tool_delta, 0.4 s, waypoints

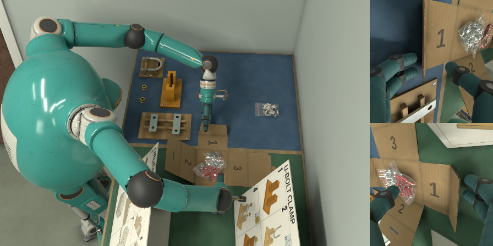R 112 1503 901, 5 81 58, -6 58 -81, 92, tips 0 -55 146, 12 54 147, -12 54 147. L 74 1516 1210, -4 79 -61, -5 -62 -79, 39, tips 0 29 146, 12 -28 147, -12 -28 147. Base. Camera 1557, 0 78 63, 100 0 0

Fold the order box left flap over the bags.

R499476511500500500501t500500500i500500500m500500500 L499520509504500500501t500500500i500499500m500500500 B500500500
